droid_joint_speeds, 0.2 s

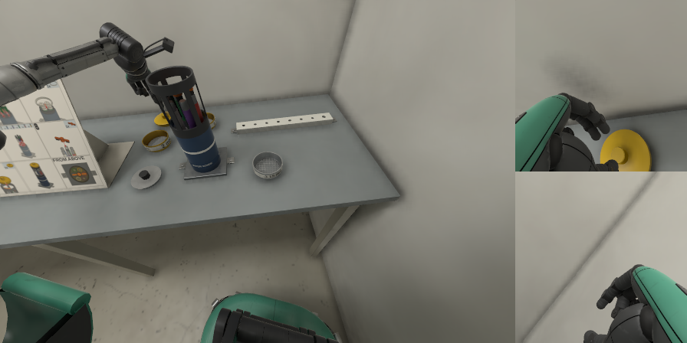R joints 146 4 -30 58 30 -111 25, 482 -95 686, 58 0 -82, 82 -1 58, 17, tips 15 24 124, 15 70 126, 6 43 74, -10 40 66, -22 39 60. L joints 112 57 -101 65 64 -67 60, 673 501 77, -1 0 -100, -69 -72 1, 32, tips 15 -23 124, 24 -71 125, 6 -70 125, -10 -40 66, -22 -39 59. Torso joints 156. Base. Head 13 38. Camera 187 19 388, 60 18 -78, 22 -97 -5

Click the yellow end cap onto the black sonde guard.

[0.00, 0.00, 0.00, 0.00, 0.00, 0.00, 0.00, 0.82, 0.000, 0.000, 0.000, 0.000, 0.000, 0.000, 0.000, 0.000, 0.000, 0.000, 0.000, 0.000, 0.000, 0.000, 0.000, -0.04, -0.05, -0.05, -0.11, 0.03, 0.05, 0.07, 0.66, 0.000, 0.000, 0.000, 0.000, 0.000, 0.000, 0.000, 0.000, 0.000, 0.000, 0.000, 0.000, 0.000, 0.000, 0.000, 0.000, 0.000, 0.000, 0.00, 0.00, 0.00]
